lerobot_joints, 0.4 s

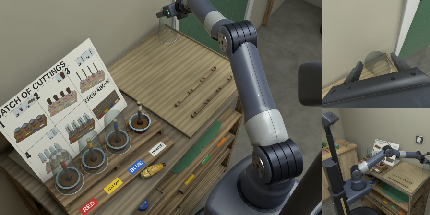R joints 27 67 34 22 34 -30, 799 -324 149, 72 -13 -68, -18 -98 0, 84. Torso joints 492. Base. Camera -74 600 1139, 43 -44 -79, -71 -71 1
{"j1.pos": 27.1, "j2.pos": 67.1, "j3.pos": 34.3, "j4.pos": 22.0, "j5.pos": 34.3, "j6.pos": -29.7, "grip.pos": 76, "t1.pos": 492.2, "forward.pos": 0.0, "left.pos": 0.0, "turn_left.pos": 0.0}

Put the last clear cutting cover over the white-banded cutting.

{"j1.pos": 26.9, "j2.pos": 68.5, "j3.pos": 33.2, "j4.pos": 22.1, "j5.pos": 33.9, "j6.pos": -29.7, "grip.pos": 76, "t1.pos": 492.2, "forward.pos": 0.0, "left.pos": 0.1, "turn_left.pos": 0.0}
